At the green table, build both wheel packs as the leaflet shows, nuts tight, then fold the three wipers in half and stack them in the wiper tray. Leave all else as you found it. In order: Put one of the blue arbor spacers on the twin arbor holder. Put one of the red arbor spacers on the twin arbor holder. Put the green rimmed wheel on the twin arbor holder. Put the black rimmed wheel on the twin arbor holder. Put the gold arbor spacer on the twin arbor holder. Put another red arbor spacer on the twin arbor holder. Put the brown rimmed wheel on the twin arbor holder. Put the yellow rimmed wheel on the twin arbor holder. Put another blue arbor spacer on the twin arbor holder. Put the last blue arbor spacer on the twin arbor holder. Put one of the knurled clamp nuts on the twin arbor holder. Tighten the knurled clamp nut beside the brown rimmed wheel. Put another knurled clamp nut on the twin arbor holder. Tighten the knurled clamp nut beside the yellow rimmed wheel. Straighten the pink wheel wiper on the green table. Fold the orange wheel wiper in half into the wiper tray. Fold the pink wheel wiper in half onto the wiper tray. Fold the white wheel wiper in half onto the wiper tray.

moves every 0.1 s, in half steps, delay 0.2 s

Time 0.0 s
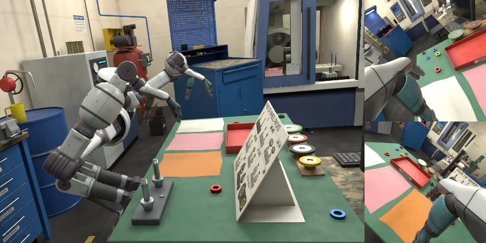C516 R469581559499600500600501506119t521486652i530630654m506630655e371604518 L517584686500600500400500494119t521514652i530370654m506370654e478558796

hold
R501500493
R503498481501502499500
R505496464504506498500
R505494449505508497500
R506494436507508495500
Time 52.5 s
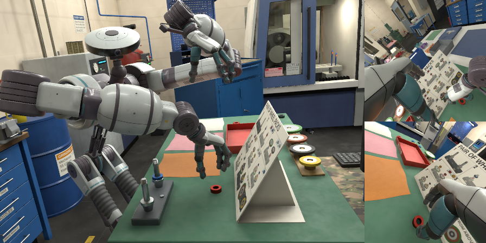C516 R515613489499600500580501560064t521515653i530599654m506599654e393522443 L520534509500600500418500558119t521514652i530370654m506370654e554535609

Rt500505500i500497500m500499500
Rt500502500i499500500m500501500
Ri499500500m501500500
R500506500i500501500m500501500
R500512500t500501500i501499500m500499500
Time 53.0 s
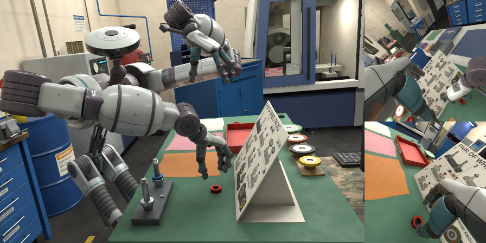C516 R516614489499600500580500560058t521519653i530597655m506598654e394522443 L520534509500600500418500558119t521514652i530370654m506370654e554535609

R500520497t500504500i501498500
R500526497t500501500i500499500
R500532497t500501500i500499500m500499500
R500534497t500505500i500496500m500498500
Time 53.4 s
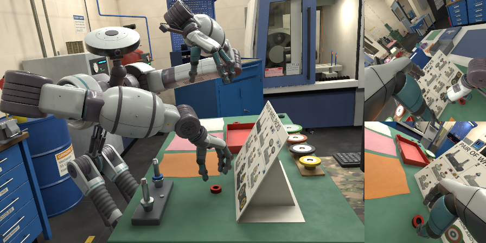C516 R516616489499600500580500560057t521520653i530597655m506598654e395523443 L520534509500600500418500558119t521514652i530370654m506370654e554535609

R501534499t500501500i500498500m500498500
R501530499t500503500i500498500
R500522500t500499500i500501500m500499500
R499516499
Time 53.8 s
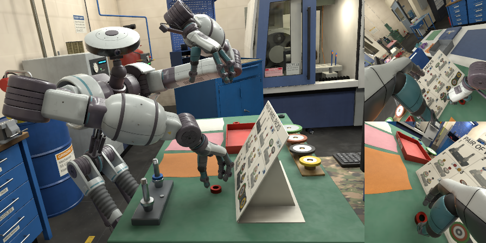C516 R516623488499600500580500560051t522523653i530594655m506596654e396526443 L520534509500600500418500558119t521514652i530370654m506370654e554535609

hold
R500504500
hold
hold
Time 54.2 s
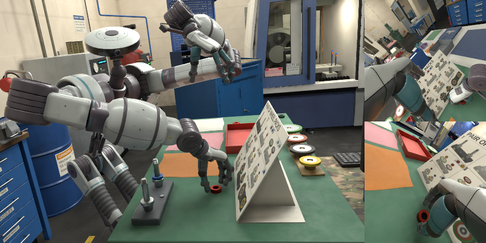C516 R516626488499600500580500560052t521522653i530594655m506595654e397527442 L520534509500600500418500558119t521514652i530370654m506370654e554535609

hold
R500502500
R500504500
R500506500
R500508500
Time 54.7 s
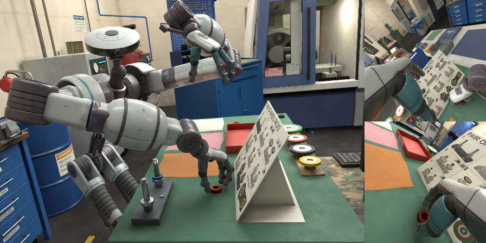C516 R516627488499600500580500560052t521522653i530594655m506595654e397528442 L520534509500600500418500558119t521514652i530370654m506370654e554535609

hold
R500506500
R500504500
R500506500
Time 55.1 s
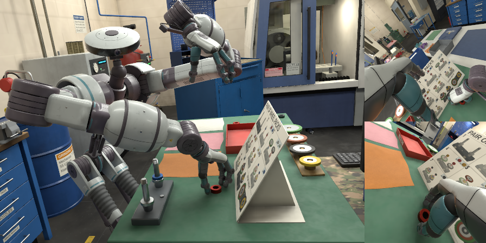C516 R516628488499600500580500559052t521522653i530594655m506595654e398528442 L520534509500600500418500558119t521514652i530370654m506370654e554535609

R500504500
R500500500
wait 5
Rt500501500i500499500m500499500
Rt500505500i500495500m500496500
Rm500495500
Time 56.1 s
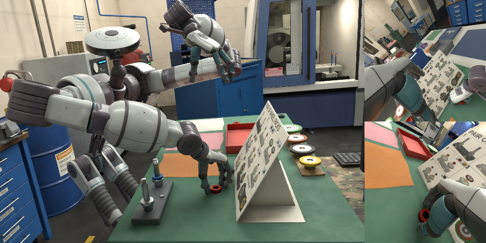C516 R516629488499600500580500560052t521522653i530594655m506595654e398528442 L520534509500600500418500558119t521514652i530370654m506370654e554535609

Rt500505500i500495500m500495500
Rt500505500i500495500m500495500
Ri500495500m500495500
Rt500505500i500495500m500495500
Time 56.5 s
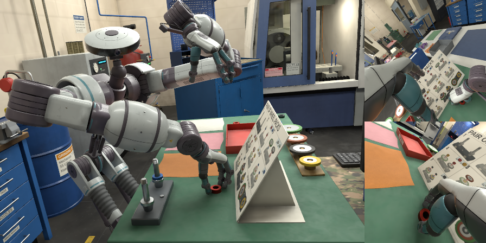C516 R516629488499600500580500559042t522526654i530589655m506589654e398528442 L520534509500600500418500558119t521514652i530370654m506370654e554535609

Rt500505500i500495500m500495500
Rt500502500i500495500m500495500
Rt500504499i500499500m499500500
Rt500509498i500497499m500499499
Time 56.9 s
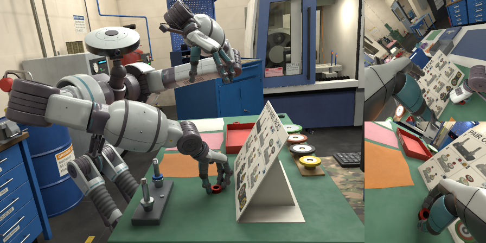C516 R516628488499600500580501560034t522529654i530583655m506583655e398528442 L520534509500600500418500558119t521514652i530370654m506370654e554535609

Rt501513497i500495498m500498499
Rt501513497i500493498m500496499
Rt501513497i500492498m500495498
hold
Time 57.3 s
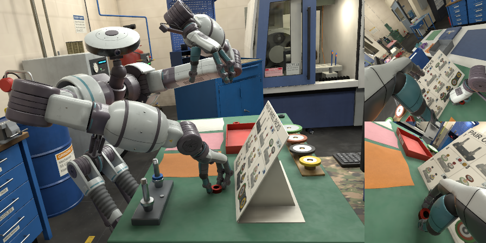C516 R516629488499600500580500560032t522531653i530583655m506584655e398528442 L520534509500600500418500558119t521514652i530370654m506370654e554535609

hold
R500490500t500512498i499492498
R500480500
R499466499
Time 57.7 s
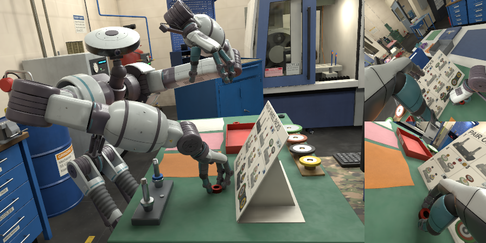C516 R516629488499600500580500560031t522531653i530582654m505583654e398528442 L520534509500600500418500558119t521514652i530370654m506370654e554535609

R496456499
R490446496
R485442492
R478440489501500499500
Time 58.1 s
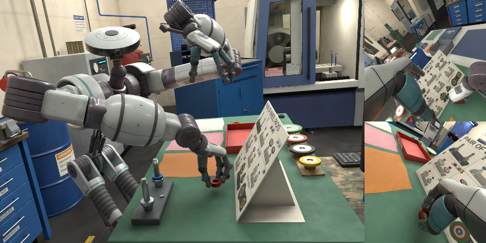C516 R515621488500600500580500559031t522531653i530582654m505583654e396526442 L520534509500600500418500558119t521514652i530370654m506370654e554535609

R474442487
R469446486500500500500
R468446482
R465446482
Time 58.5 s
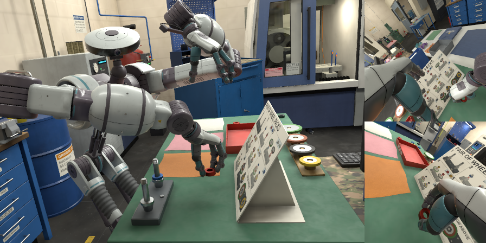C516 R510609486501600501580499559031t522531653i530582654m505583654e387523442 L520534509500600500418500558119t521514652i530370654m506370654e554535609

R465446482
R463448481
R463452481
R461454481
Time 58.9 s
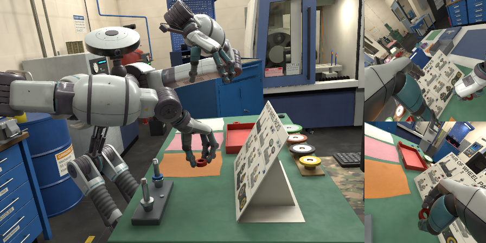C516 R503598482501600500580499559031t522531653i530582654m505583654e377520443 L520534509500600500418500558119t521514652i530370654m506370654e554535609

R458460478
R455468476
R450476475
R446482473
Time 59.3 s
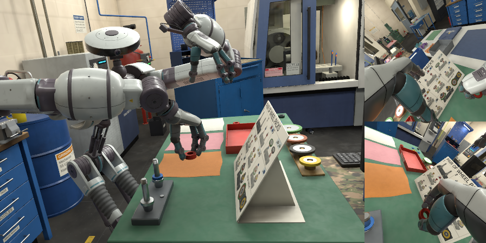C516 R495588477501600500580499559031t522531653i530582654m505583654e367520444 L520534509500600500418500558119t521514652i530370654m506370654e554535609

R445488472
R443492471
R440494471
R440494471
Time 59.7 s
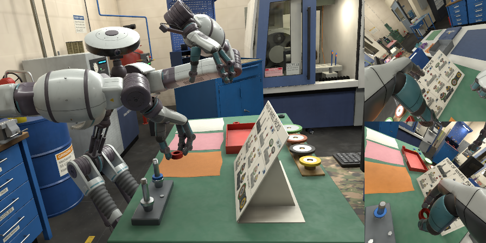C516 R484585472501600500580499560031t522531653i530582654m505583654e354524445 L520534509500600500418500558119t521514652i530370654m506370654e554535609

R442496469
R442496469
R443494471
R446494473
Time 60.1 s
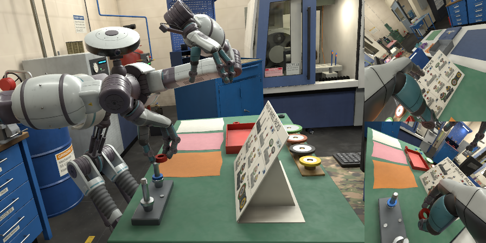C516 R471584465501600501580499560031t522531653i530582654m505583654e342531447 L520534509500600500418500558119t521514652i530370654m506370654e554535609

R455496476
R465498482
R477498487
hold
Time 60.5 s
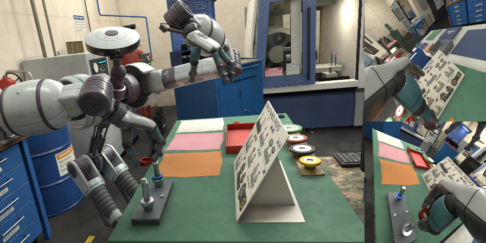C516 R461583460501600501580499560031t522531653i530582654m505583654e332538450 L520534509500600500418500558119t521514652i530370654m506370654e554535609

hold
hold
R500500500
hold
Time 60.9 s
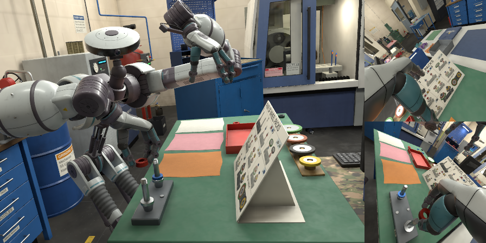C516 R458583459500600501580499560031t522531653i530582654m505583654e329540450 L520534509500600500418500558119t521514652i530370654m506370654e554535609

R500504500
R500510500t499512497m501495499
R500518503
R500522503
R500528503
